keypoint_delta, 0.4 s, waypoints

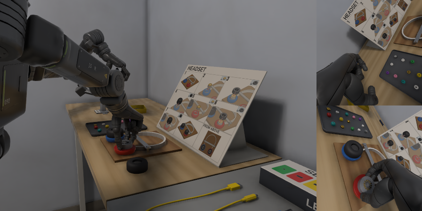R -103 272 728, 0 100 0, 40 0 92, 39, tips 15 19 124, 24 73 125, 6 73 125, -10 42 56, -22 42 51. L -186 135 1110, 0 100 0, -99 0 13, 26, tips 16 -19 106, 16 -75 107, 6 -44 74, -10 -40 66, -22 -39 60. Base. Camera 315, 0 21 98, 100 0 0

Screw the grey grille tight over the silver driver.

R500501500486499527510500472t505546481i498475493m500477491r500500501l501499501 L500500500496500500505500499t499500500i500499500m500500500r500500500l500501500 B500500500
